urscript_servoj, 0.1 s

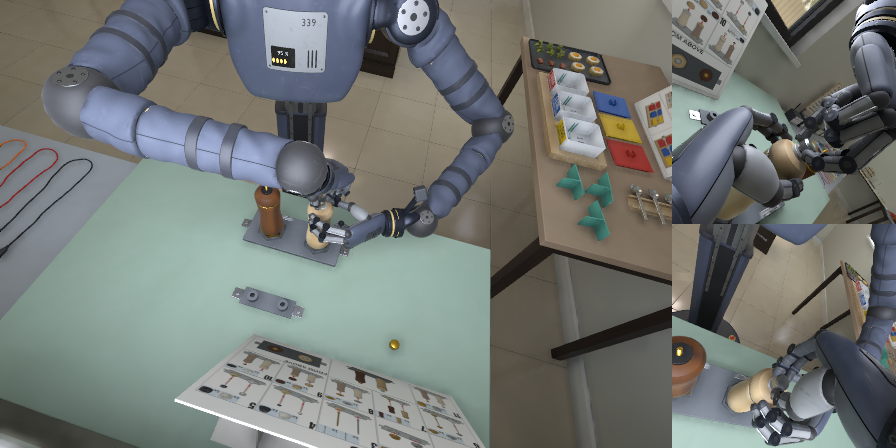R joints 88 12 -93 90 124 -77 -78, 379 62 186, 0 -1 -100, -88 48 -1, 12, tips 14 33 124, 24 59 125, 6 60 124, -9 40 60, -21 40 54. L joints 21 53 -53 104 154 -42 -19, 382 66 150, -50 -87 0, -87 50 0, 46, tips 15 -15 124, 25 -76 125, 6 -77 125, -10 -43 56, -22 -42 51. Torso joints 770. Base. Camera 788 42 711, -55 8 -83, 1 100 9
servoj([1.5432, 0.2033, -1.6269, 1.5718, 2.1714, -1.3500, -1.3645]) # right
rq_move(224) # right
set_thumb([0.014, 0.033, 0.124]) # right
set_index([0.024, 0.059, 0.125]) # right
set_middle([0.006, 0.060, 0.124]) # right
set_ring([-0.009, 0.040, 0.060]) # right
set_little([-0.021, 0.040, 0.054]) # right
servoj([0.3744, 0.9231, -0.9229, 1.8145, 2.6870, -0.7352, -0.3392]) # left
rq_move(132) # left
set_thumb([0.015, -0.015, 0.124]) # left
set_index([0.025, -0.076, 0.125]) # left
set_middle([0.006, -0.077, 0.125]) # left
set_ring([-0.010, -0.043, 0.056]) # left
set_little([-0.022, -0.042, 0.051]) # left
set_torso([0.770])
set_base([0.000, 0.000, 0.0000])

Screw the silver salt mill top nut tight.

servoj([1.5935, 0.3494, -1.6861, 1.7831, 2.0563, -1.0014, -0.8888]) # right
rq_move(255) # right
set_thumb([0.017, 0.048, 0.118]) # right
set_index([0.022, 0.051, 0.122]) # right
set_middle([0.006, 0.052, 0.121]) # right
set_ring([-0.010, 0.040, 0.058]) # right
set_little([-0.021, 0.040, 0.053]) # right
servoj([0.3763, 0.9268, -0.9236, 1.8194, 2.6858, -0.7320, -0.3356]) # left
rq_move(171) # left
set_thumb([0.017, -0.047, 0.116]) # left
set_index([0.023, -0.061, 0.123]) # left
set_middle([0.006, -0.059, 0.120]) # left
set_ring([-0.011, -0.043, 0.055]) # left
set_little([-0.021, -0.042, 0.051]) # left
set_torso([0.769])
set_base([0.000, 0.000, -0.0002])
